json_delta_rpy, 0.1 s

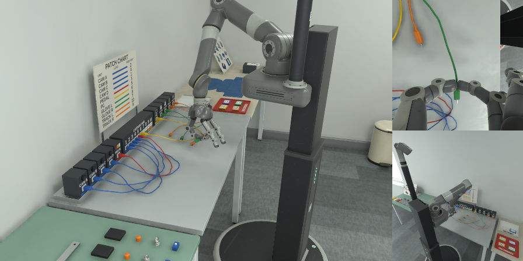R 361 134 89, -8 11 -99, -99 8 9, 0, tips 0 -14 157, 30 109 169, 0 9 160, -30 108 169. Base. Camera -402 1521 820, 45 -80 -40, -87 -50 1

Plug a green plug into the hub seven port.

{"arm": {"position": {"x": 15.5, "y": 9.4, "z": 15.5}, "rotation": {"roll": -0.3, "pitch": 0.7, "yaw": -6.9}, "thumb": {"thumb_x": 0.0, "thumb_y": 0.3, "thumb_z": -1.1}, "index": {"index_x": 0.0, "index_y": -2.5, "index_z": 1.0}, "middle": {"middle_x": 0.0, "middle_y": -1.1, "middle_z": -1.0}, "ring": {"ring_x": 0.0, "ring_y": -3.2, "ring_z": 0.6}}}
